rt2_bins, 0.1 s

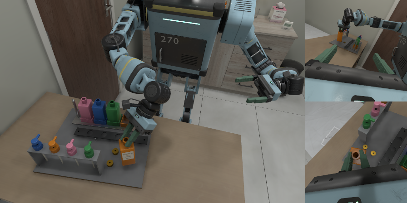R 668 -61 974, 52 -37 -77, -58 -82 0, 22. L 331 324 1052, 38 -92 -7, -92 -39 8, 110. Base. Camera 1041 139 1560, -70 -20 -69, -30 95 3

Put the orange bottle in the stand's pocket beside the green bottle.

0 127 127 129 128 128 138 225 128 128 128 128 128 128 0 128 128 128
